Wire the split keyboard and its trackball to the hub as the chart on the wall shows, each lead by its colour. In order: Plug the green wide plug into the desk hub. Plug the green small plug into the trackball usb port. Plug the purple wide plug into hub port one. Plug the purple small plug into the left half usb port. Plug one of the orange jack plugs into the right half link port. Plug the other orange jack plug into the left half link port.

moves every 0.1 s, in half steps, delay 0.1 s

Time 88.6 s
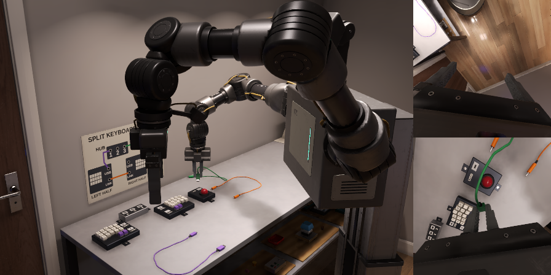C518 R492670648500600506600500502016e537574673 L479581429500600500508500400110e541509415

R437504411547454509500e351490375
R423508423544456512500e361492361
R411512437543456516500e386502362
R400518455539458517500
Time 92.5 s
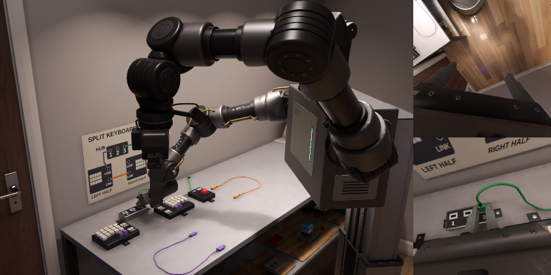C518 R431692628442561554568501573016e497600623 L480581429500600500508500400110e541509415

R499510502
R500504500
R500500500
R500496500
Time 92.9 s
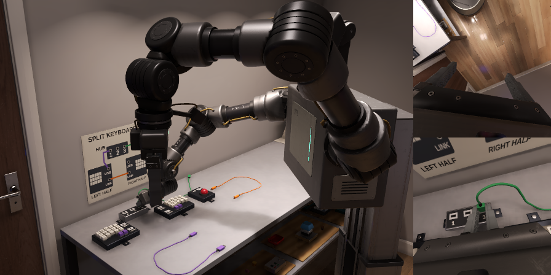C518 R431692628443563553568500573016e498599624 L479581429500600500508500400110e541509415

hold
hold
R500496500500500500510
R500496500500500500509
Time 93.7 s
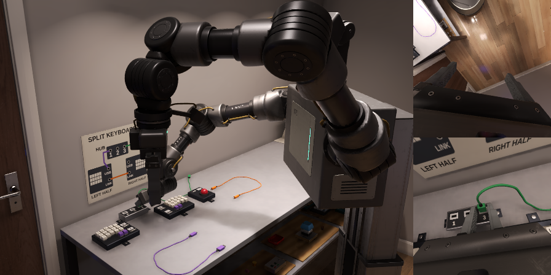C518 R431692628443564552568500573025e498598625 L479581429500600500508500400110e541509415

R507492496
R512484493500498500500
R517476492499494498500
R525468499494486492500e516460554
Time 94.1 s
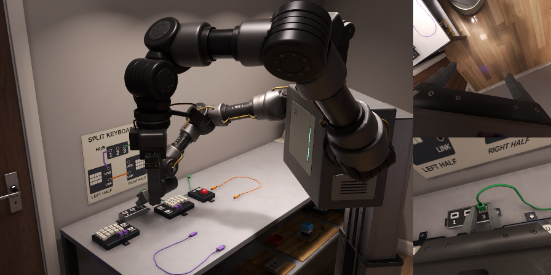C518 R432690628443564552568500574025e498597626 L479581429500600500508500400110e541509415

R530460510489476487500e533446584
R536456528485464479500e561438620
R540458544483452473503e586442633
R542462559482442466500e605450634
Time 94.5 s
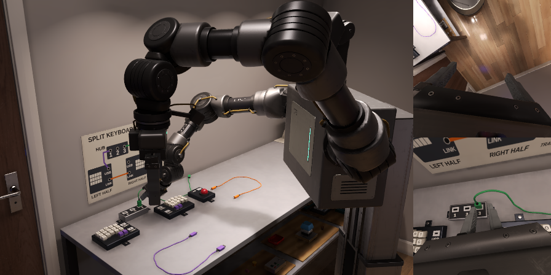C518 R438683629442571540556500583025e503588640 L479581429500600500508500400110e541509415

R542466565483436462507e601460608
R544472568486432459500e583464578
R545478572491432458504e559470551
R547486573495432455500e526472519
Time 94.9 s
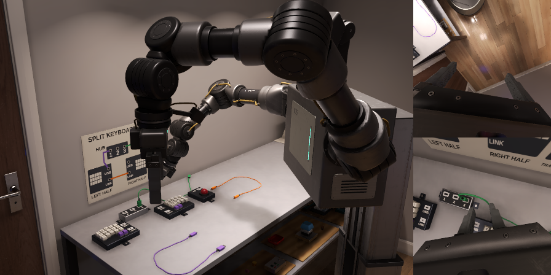C518 R446677641452587510519499598032e521579662 L479581429500600500508500400110e541509415

R549490579502434455504e500482500
R550490582508434456500e479484484
R550494584511434458500e465502470
R550498584517434459500e450510462
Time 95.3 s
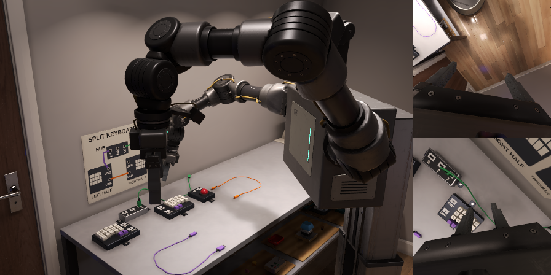C518 R455674656478598495474499596040e523575664 L479581429500600500508500400110e541509415

R549502586521434460500e447522452
R549504588527434462500e450526449
R546508589530434465503
R545510593535434470500
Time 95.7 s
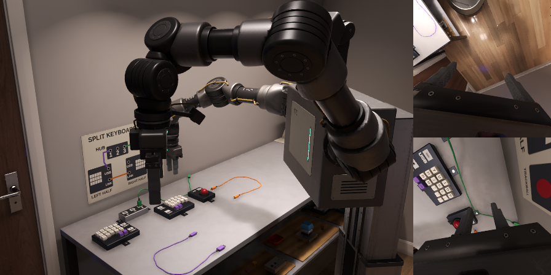C518 R465674675507599507430500572040e513579654 L479581429500600500508500400110e541509415

R543514594538434475500e495514497
R540516596541434478500e517514513
R537522595542434482500e531518529
R533528594542434489500e546518544
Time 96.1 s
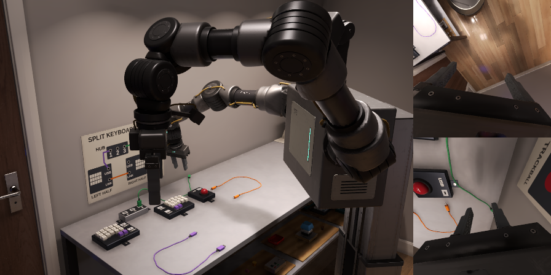C518 R473677694513592536406500534043e515581656 L479581429500600500508500400110e541509415

R531534591543436493500e555520548
R526538581540442498500e555522544
R521540568535452501500e542522530
R516540550526462503500e534522521
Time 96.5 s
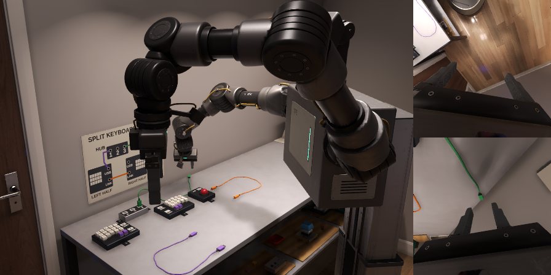C518 R478684711496578562400500494043e524586664 L479581429500600500508500400110e541509415

R510534534518474503500e522522512
R505524518510484503500e509514505
R502516509e504512501
Re502504501
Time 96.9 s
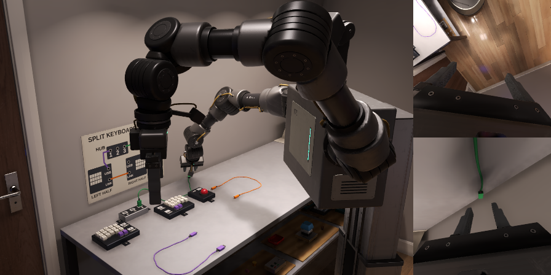C518 R480690717485571569403501478043e527589665 L479581429500600500508500400110e541509415

hold
hold
hold
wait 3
R499508502502500501493
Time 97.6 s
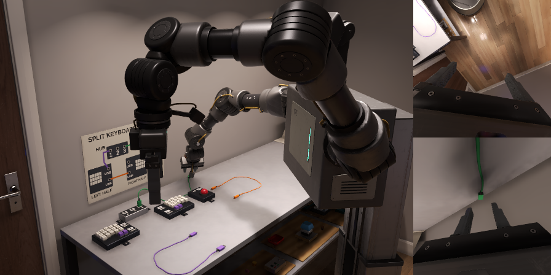C518 R480690717484571569403500477043e527589665 L479581429500600500508500400110e541509415

R498516506502502501483
R497528512
R494534515499502502482
R495536517
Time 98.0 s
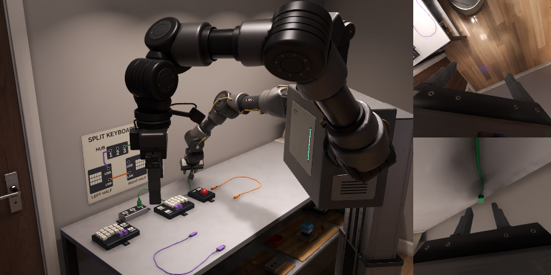C518 R480695719485571569402500479043e525594663 L479581429500600500508500400110e541509415

R497530518
R498520514502500501500
R500512508
hold
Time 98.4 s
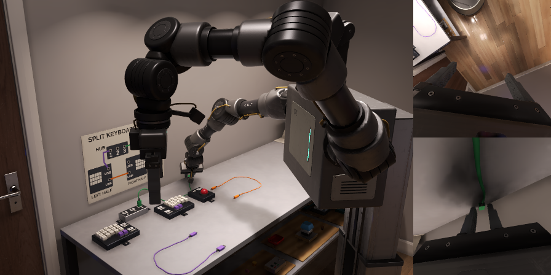C518 R479700722485570570402500479025e524599660 L479581429500600500508500400110e541509415

hold
hold
R500500500500500500475
hold
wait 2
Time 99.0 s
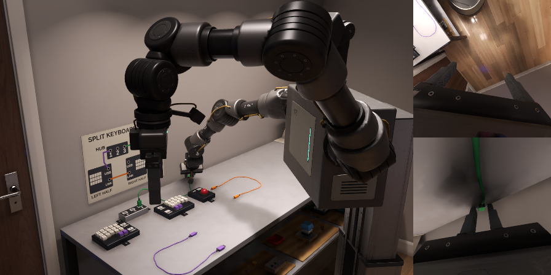C518 R479700722485570570402500479021e524600660 L479581429500600500508500400110e541509415

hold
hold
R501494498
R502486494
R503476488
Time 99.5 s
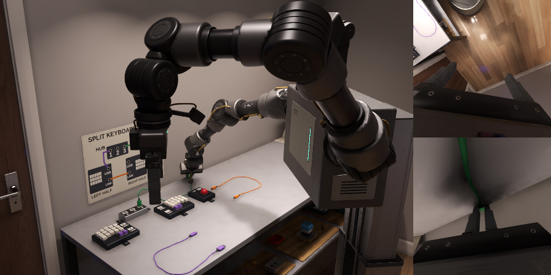C518 R479700722485570570402500479012e524599660 L479581429500600500508500400110e541509415

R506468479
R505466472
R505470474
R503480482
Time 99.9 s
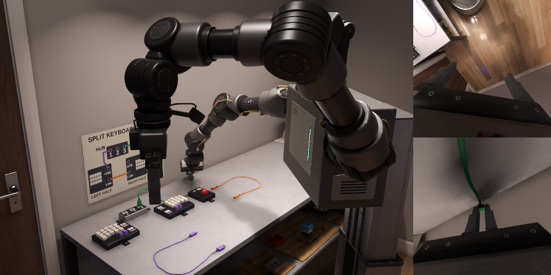C518 R480694718485570570402500479013e525593663 L479581429500600500508500400110e541509415

hold
hold
hold
R503498497496506499500
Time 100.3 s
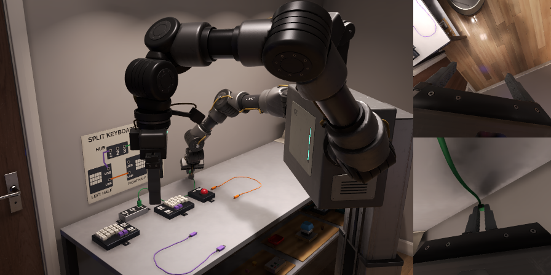C518 R480692716485570570402500479012e526591664 L479581429500600500508500400110e541509415

R504492493492512498500
R508488486488520499500
R510484480484528500500
R514484473475538500500
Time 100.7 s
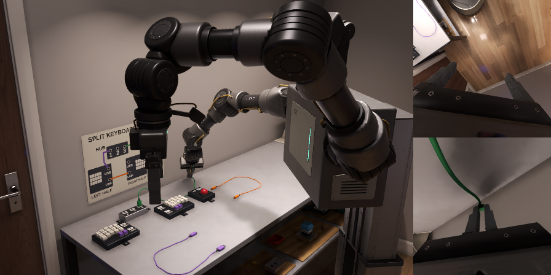C518 R481690714492574567401499488012e525589664 L479581429500600500508500400110e541509415

R517480467469548500500
R519480460464558503500
R519480453461564508500
R518482449460568512500
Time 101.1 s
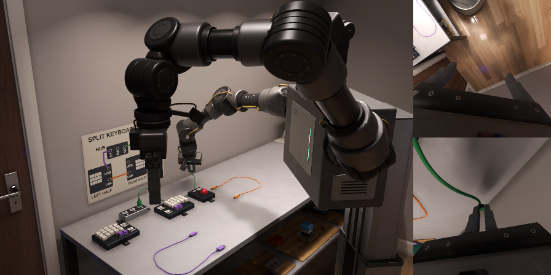C518 R484687709508585552401499516012e523588663 L479581429500600500508500400110e541509415

R517484451462568517500
R515488452463568521500
R513490452466568526500
R511492453469566529500
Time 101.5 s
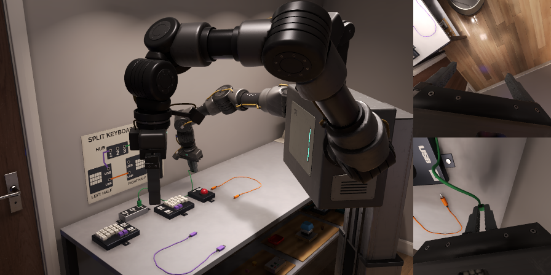C518 R487684699515596523419499558012e526586665 L479581429500600500508500400110e541509415

R508492455472568534500
R506494456477568537500
R505494458481568540500
R503496459485566541500
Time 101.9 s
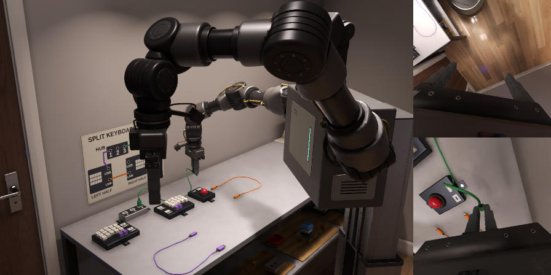C518 R489683689496600500458499591012e546584677 L479581429500600500508500400110e541509415

R504496464489566542500
R504498464494566544500
R503500466501568544500
R503502468505568543500
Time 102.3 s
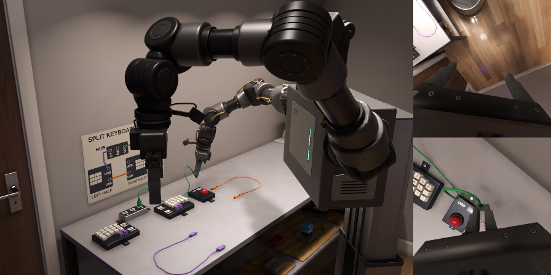C518 R489682683472596500496499600012e561581682 L479581429500600500508500400110e541509415

R506506469509568544500
R507510473512564540500
R511514476515558535500
R507516481516548527500
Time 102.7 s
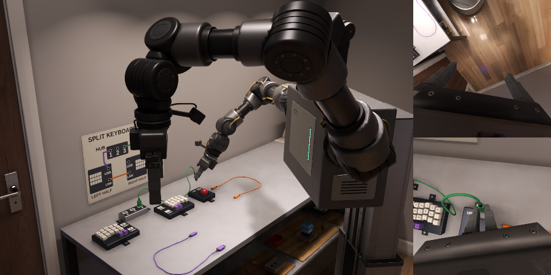C518 R490683677451584522540500591012e567581683 L479581429500600500508500400110e541509415

R509518484515540521500e456532488
R505516489513528514500
R504514493510518509500
R503512497505510505500
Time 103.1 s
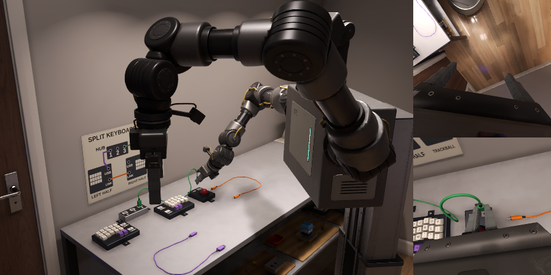C518 R492687674448573545566500576012e558588681 L479581429500600500508500400110e541509415

R502508499501504502500
hold
hold
hold
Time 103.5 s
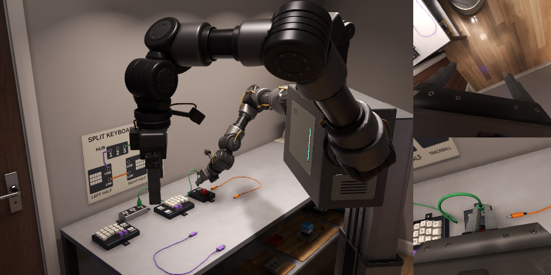C518 R492688673448571548568500574012e557589680 L479581429500600500508500400110e541509415

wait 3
R502502501
R504506499
R507510498
R506512500
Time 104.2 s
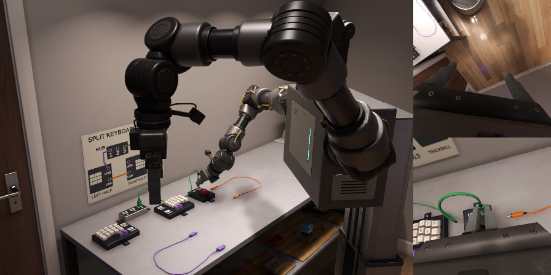C518 R493689673448571548568500574012e557590680 L479581429500600500508500400110e541509415

R504514499
R502516501
R501518498
R500524500
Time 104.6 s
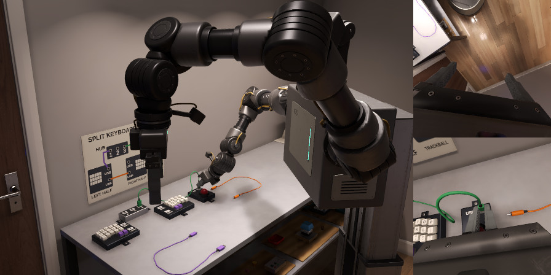C518 R494692673448571548568500574012e556591680 L479581429500600500508500400110e541509415

R500528500
R500528500
R500522500
hold
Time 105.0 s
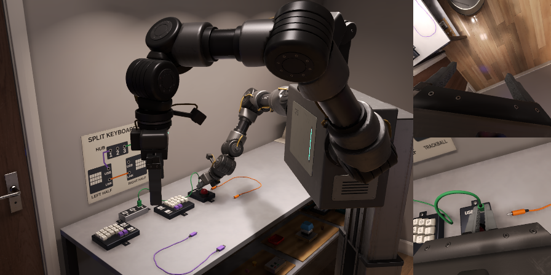C518 R494693673447569549568500573012e555593679 L480581428500600500508500400110e541509415

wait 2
R499520502
R499516502
R500510500
R500502500
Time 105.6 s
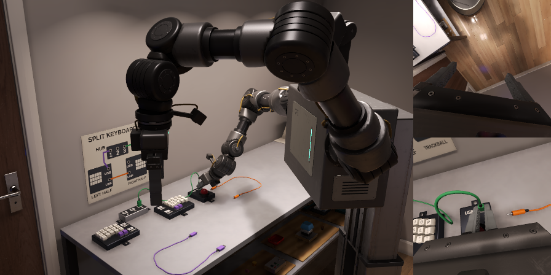C518 R494693673447569549568500573012e555593679 L480581428500600500508500400110e541509415

R500498500
R500496500
hold
hold
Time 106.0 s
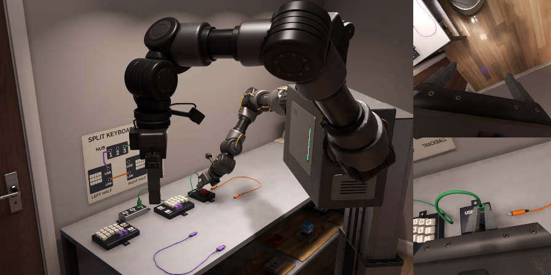C518 R494693673448571547568500574012e556592679 L479581429500600500508500400110e541509415

hold
hold
R500496500500502500510
R500496500502502501509
R500496500502500501500
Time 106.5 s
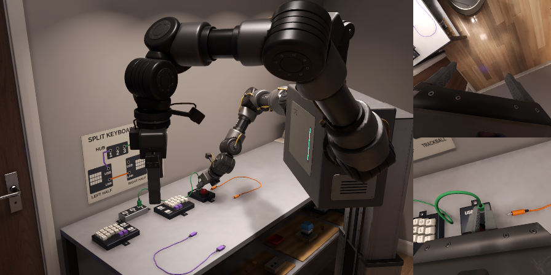C518 R493692674449571548568500573022e556591679 L479581429500600500508500400110e541509415

hold
R502498499
R505496497
R509490490
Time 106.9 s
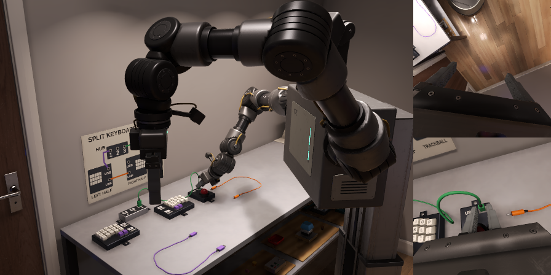C518 R494692673449571548568499573021e556591679 L479581429500600500508500400110e541509415

R512482480498498499500
R516474465495492497500
R518470447490486491500
R518472426486478484500
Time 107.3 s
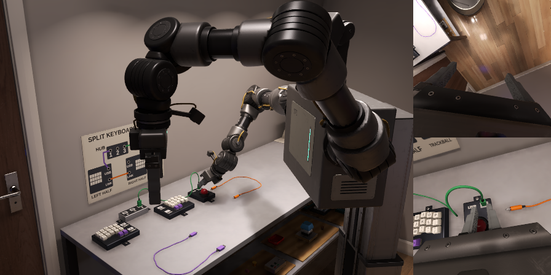C518 R497688667448574543564500577021e560588681 L479581429500600500508500400110e541509415

R515476405482470476500
R514482386480460468506
R515488374479454461500
R515492367480450457510e426502476
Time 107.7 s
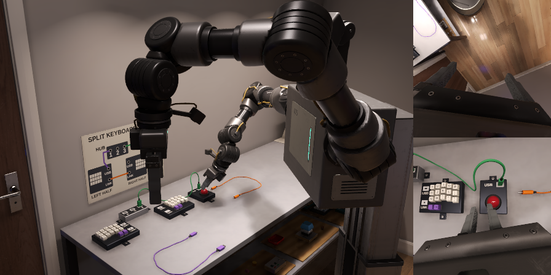C518 R500684646456587521544500590027e557586680 L479581429500600500508500400110e541509415

R517494368483450454500
R519496368488450453505
R521500369493450450500
R520502371495450451503
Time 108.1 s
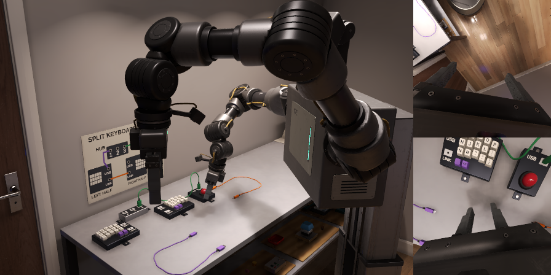C518 R504683624477597504515500599038e543587675 L479581429500600500508500400110e541509415

R521502375499450450500e358508397
R521502375503450451500e349494368
R521502375509450453500e346476342
R520504379512450454500e360476319
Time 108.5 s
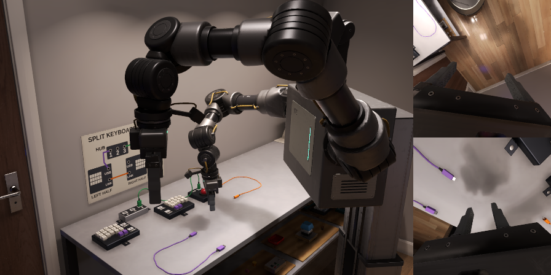C518 R508683600508600501482500598041e516589656 L479581429500600500508500400110e541509415

R518504380517450453500e378480293
R517506382518450455500e403486275
R516510386522452458500e432498262
R515514398522456465500e464510273
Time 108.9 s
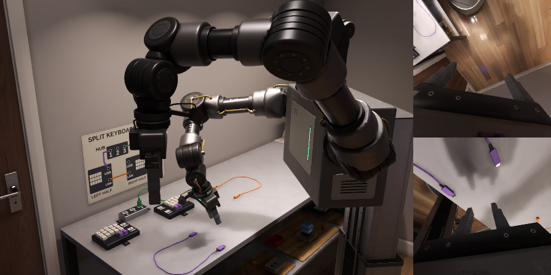C518 R512685574537590524446500584041e490585606 L479581429500600500508500400110e541509415

R512518410522460471500e493518289
R509520428518468478500e511524323
R506522448515476483500e522526365
R503518468509486490500e520526418
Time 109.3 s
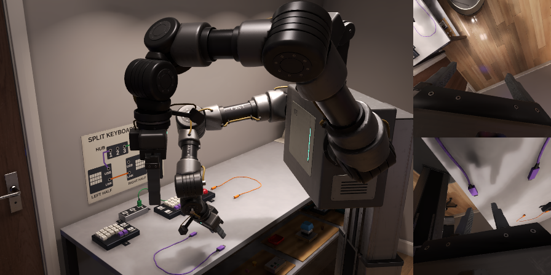C518 R514688559543579544429500570041e491589571 L479581429500600500508500400110e541509415

R502514484503492495500e512518456
R501508496
hold
hold
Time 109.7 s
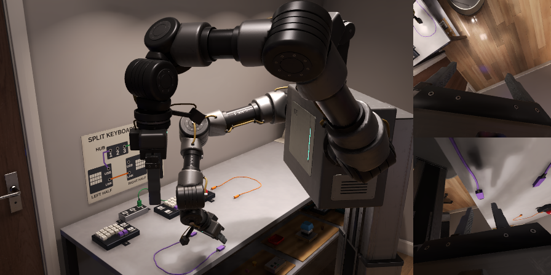C518 R514690557544577547426501568041e493591565 L479581429500600500508500400110e541509415

hold
hold
hold
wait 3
R500500500
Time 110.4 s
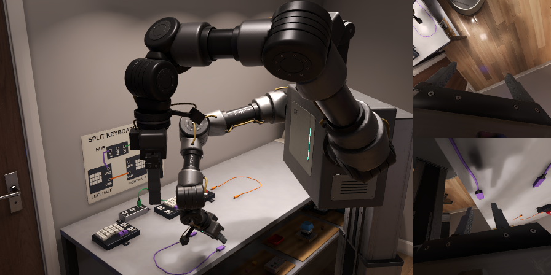C518 R514690557544577547426500568041e493591565 L479581429500600500508500400110e541509415

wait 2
R501506502502500501495
R503516503502500501485
R507528504
R507536504500500500487
R507536504
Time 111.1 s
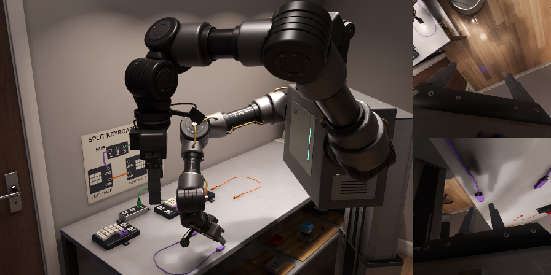C518 R515693558543576548426500568026e493594564 L479581429500600500508500400110e541509415

R503532503
R501522502
R499512502
R500504500500500500500
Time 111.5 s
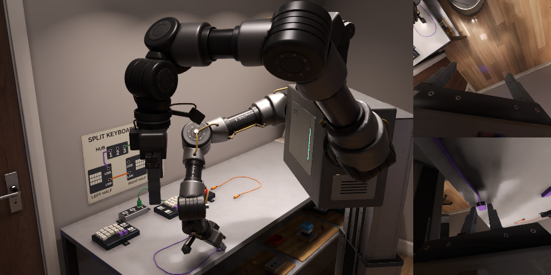C518 R516700558544576548426500568024e495599563 L479581429500600500508500400110e541509415

hold
hold
R500500500
R500500500500500500476
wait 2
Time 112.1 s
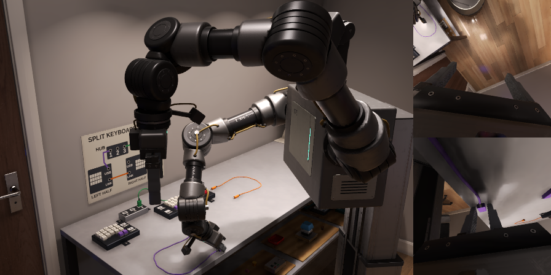C518 R516700558544576548427500568024e495599563 L479581429500600500508500400110e541509415

hold
hold
hold
R500492500
R500478500
